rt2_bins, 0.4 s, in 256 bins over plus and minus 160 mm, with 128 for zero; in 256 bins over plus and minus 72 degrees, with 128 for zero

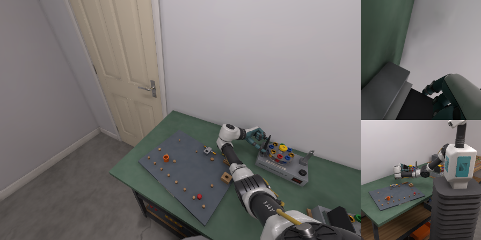R 369 -640 963, -80 -53 -29, 56 -83 -1, 62, tips 16 -4 124, 15 101 125, 7 45 63, -10 43 56, -22 41 51. Base. Head -22 38. Camera 76 -38 1524, 72 -29 -62, -38 -93 0

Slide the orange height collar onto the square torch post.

0 128 128 128 128 128 128 63 128 121 127 128 132 127 128 127 134 128 126 132 128 126 132 128 128 128 128 128
